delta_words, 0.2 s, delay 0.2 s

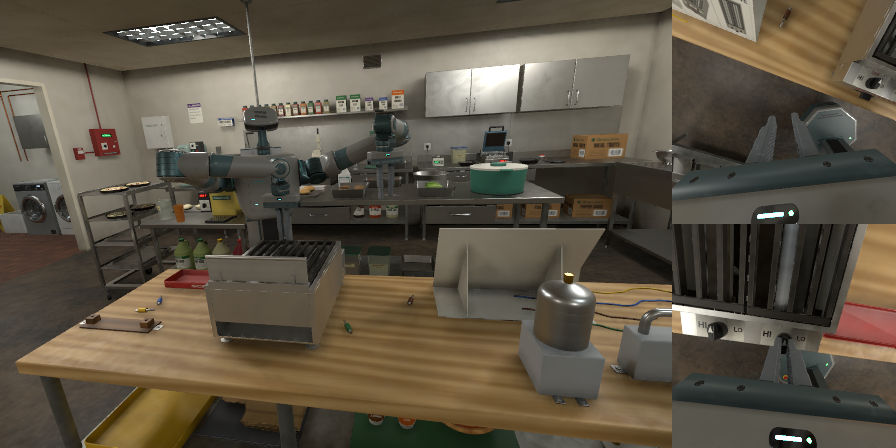R -210 373 1169, 0 100 -1, -98 0 19, 11. L 178 245 1241, 0 100 0, -95 0 -30, 29. Base. Camera 553, -2 27 96, 100 6 0

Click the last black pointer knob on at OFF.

R down 23 near 1 tipaway 0 close 11 L right 0 tipaway 0 B500500500
